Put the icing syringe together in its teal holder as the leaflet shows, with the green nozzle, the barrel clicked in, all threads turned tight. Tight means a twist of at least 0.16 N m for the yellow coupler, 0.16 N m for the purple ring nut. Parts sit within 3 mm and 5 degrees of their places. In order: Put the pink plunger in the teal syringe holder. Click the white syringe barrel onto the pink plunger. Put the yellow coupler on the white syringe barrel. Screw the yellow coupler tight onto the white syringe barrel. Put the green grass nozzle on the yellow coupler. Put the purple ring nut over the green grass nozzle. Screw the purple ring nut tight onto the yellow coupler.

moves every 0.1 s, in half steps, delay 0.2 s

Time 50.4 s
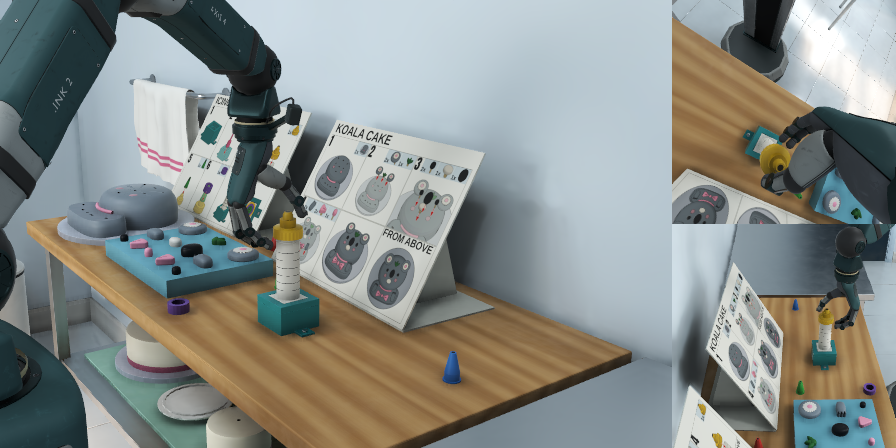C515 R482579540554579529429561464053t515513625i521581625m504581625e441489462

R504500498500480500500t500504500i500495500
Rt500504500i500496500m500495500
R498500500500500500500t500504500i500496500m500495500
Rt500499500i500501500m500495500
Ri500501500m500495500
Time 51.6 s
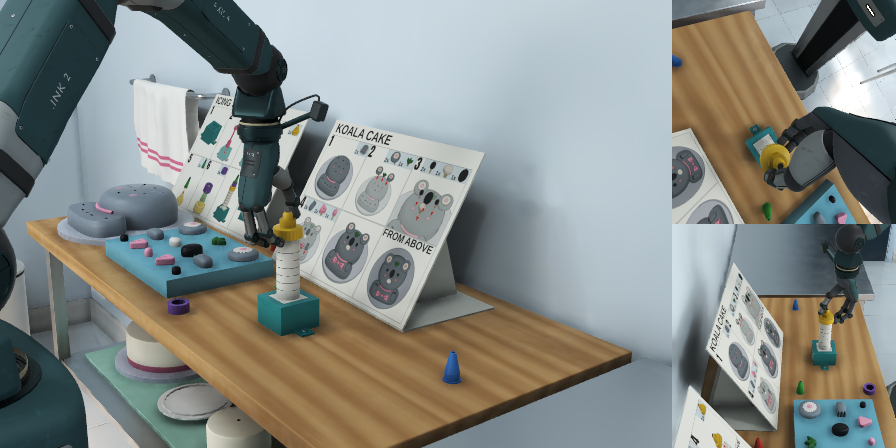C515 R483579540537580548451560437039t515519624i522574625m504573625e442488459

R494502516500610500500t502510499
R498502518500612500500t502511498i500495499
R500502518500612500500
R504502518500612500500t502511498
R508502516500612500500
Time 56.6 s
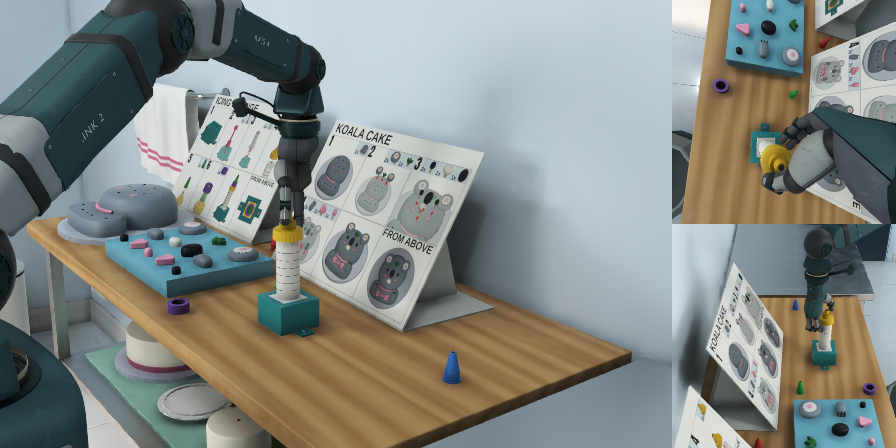C515 R483580544502580440497560580050t515514624i521579625m504579625e451506473

R488500490500390500500
R490500486500390500500
R492498484500390500500
R496498482500390500500
R500500482498390500500
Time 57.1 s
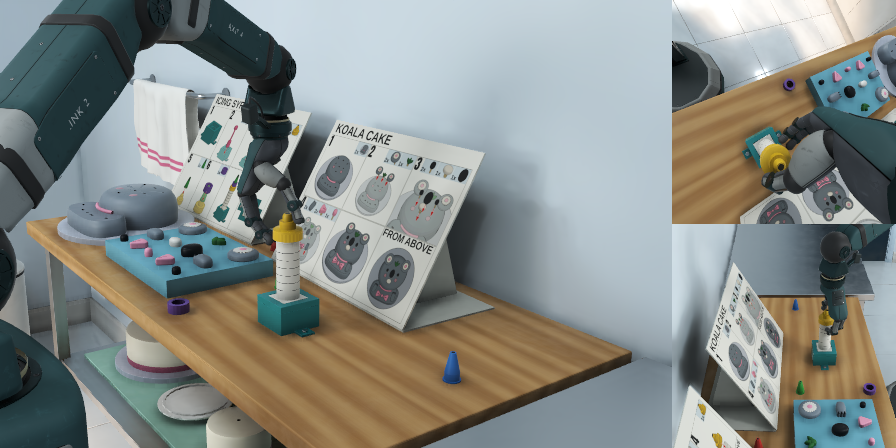C515 R482580542553580472430560538050t515514624i521579625m504579625e445499470

R504500484498390500500
R506500484500390500500
R508498486500390500500
R510498488500396500500t500506500i500495500m500496500
R508500494498436500500
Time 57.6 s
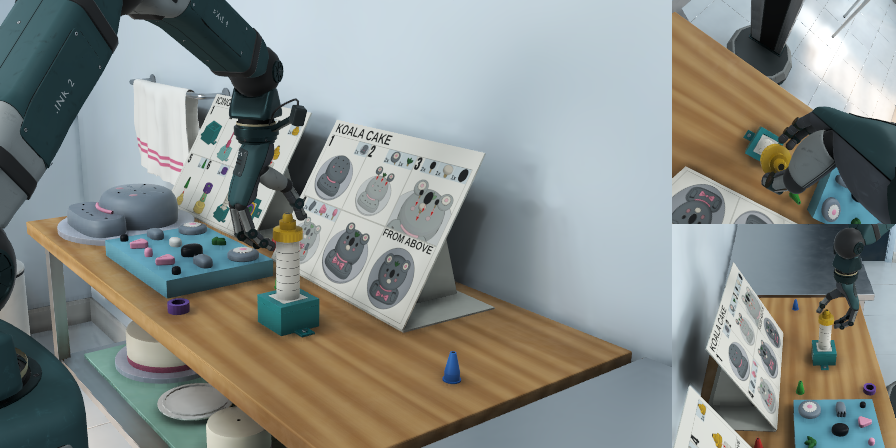C515 R482580540552580532432561459050t515514624i521579625m504579625e442490462

R504500498500476500500i500495500m500496500
Rt500501500i500495500m500496500
Rt500499500i499500500m500496500
Ri500501500m500496500
Rm500496500
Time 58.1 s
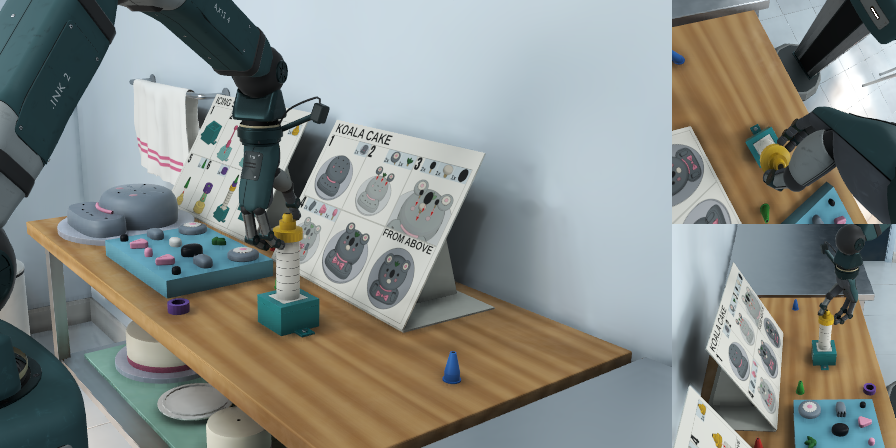C515 R483580540535580549453561436041t515518625i521574625m504573625e442488459

Rt500504500i500497500m501500500
Rt500509499i500494499m501499499
Rt500512498i500492499m500498499
R500500502500508500500t500507499i500495499
R494502506500546500500
R490504510500588500500
R490504514500608500500t501506499
R494502516500612500500t501508499
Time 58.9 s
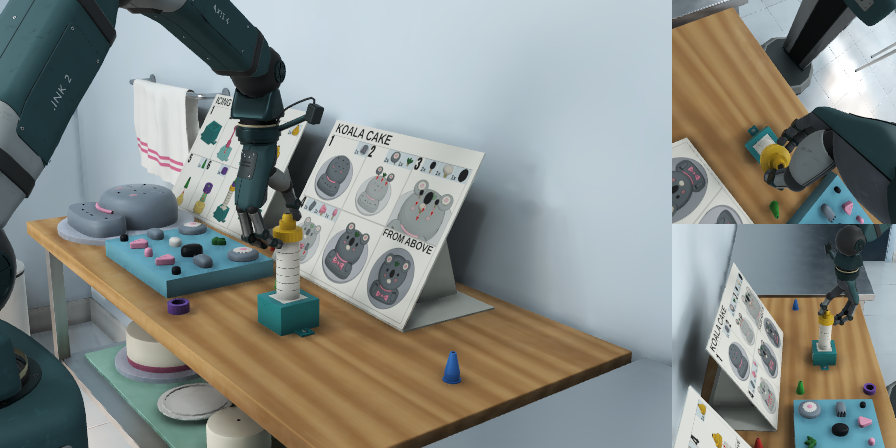C515 R482580540546580539439560448039t515519624i521573625m504573625e442488460

R498502518500612500500t502509498i499495499
R500502518500612500500t502510498i499494499
R504502516500612500500m500497499
R508502516500612500500
R510502514500612500500m500497500
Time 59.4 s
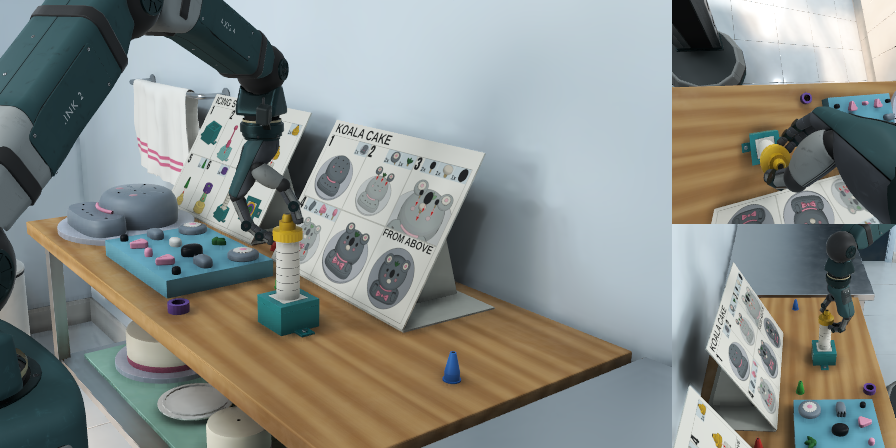C515 R482580542557580480425560527039t515519624i521572625m504572625e443496468

R514502512502610500500
R516502508502610500500
R518502504500610500500
R518502500500612500500
R518502498500612500500
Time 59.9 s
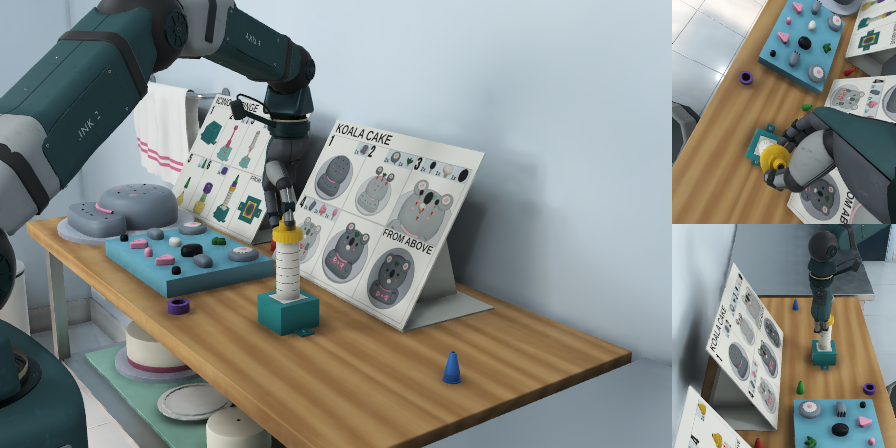C515 R483580544511580441485560578038t515519624i521572625m504572625e449505473

R518502494500612500500
R516502490500612500500
R512502486500612500500
R510502484500612500500
R506502482500612500500
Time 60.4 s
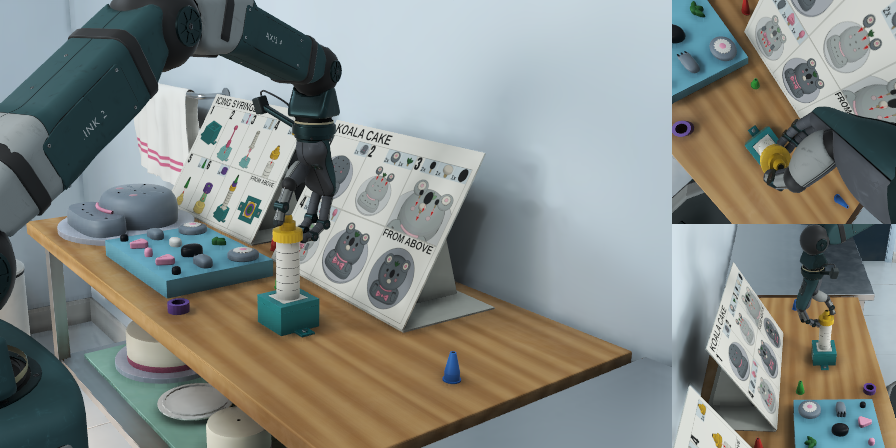C515 R485580544454580461561560552038t515519624i521572625m504572625e453504470

R502502482500612500500
R500502482500610500500
R496502482500610500500
R492502484500610500500
R488502486500612500500
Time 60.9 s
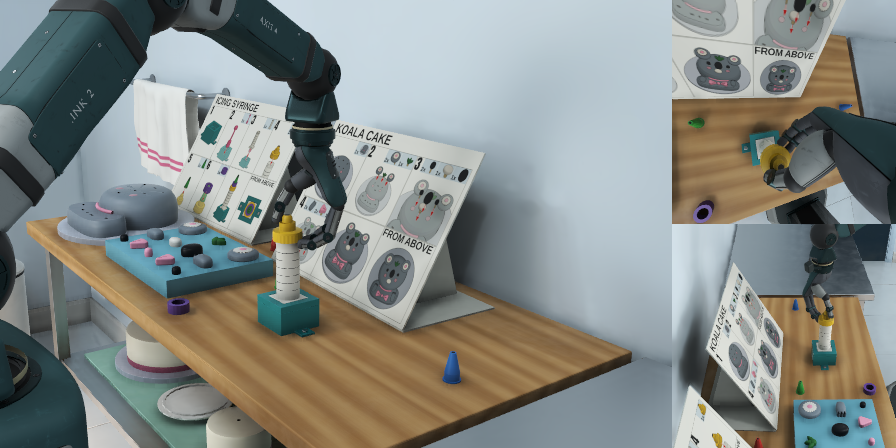C515 R486580541443580520575560474038t515519624i521572625m504572625e451494462

R486502488498612502500
R484502492498612502500
R484502496500612500500
R484502498500604500500
R488502500500564500500
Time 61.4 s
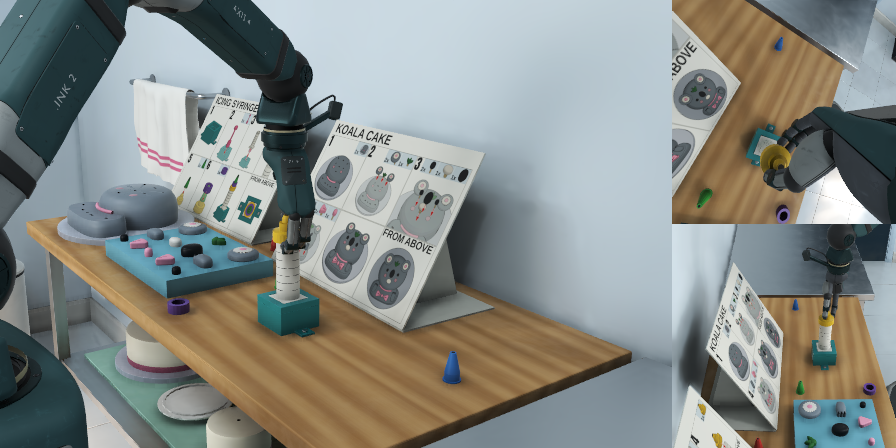C515 R485580540483580558523560424038t515519624i521572625m504572625e446488457

R496502502498524500500
hold
hold
R500502500500494500500t501508499i500496499m500498499
R502502500500484500500t500503500i500499500m500499500
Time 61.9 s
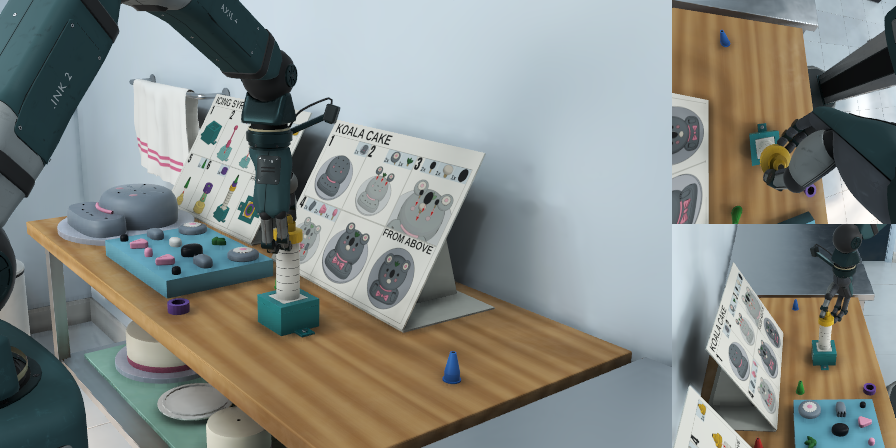C515 R484580539513580559483560422038t515519624i521572625m504572625e443487458

R510500502500448500500t500499500i500501500m500501500
R516500504500410500500t499497500i500503500m500504500
R518500506500392500500t499495500i500505500m500505500
R516500510502390500500m500504500
R512500512502390500500t500499500i500503500m500504500
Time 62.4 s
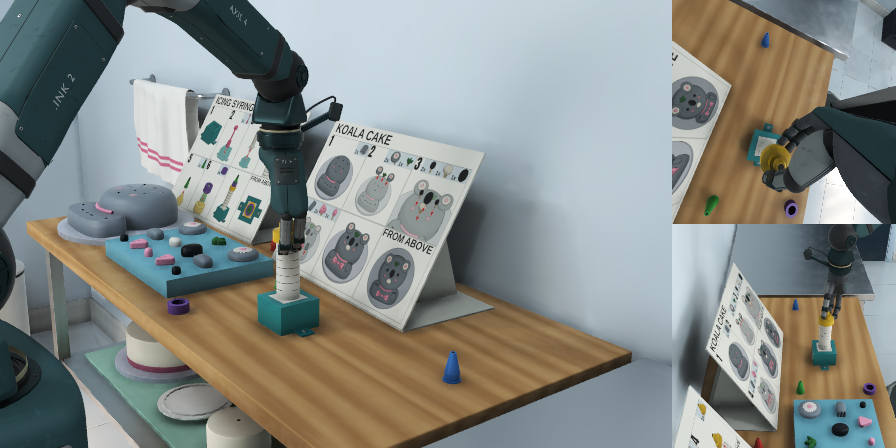C515 R485581540484580558520560423043t516516624i521575625m504574625e445488458

R510500514500388500500
R508500514500390500500i500501500
R504500516502390500500
R500500516502390500500
R496500516500388500500i500501500
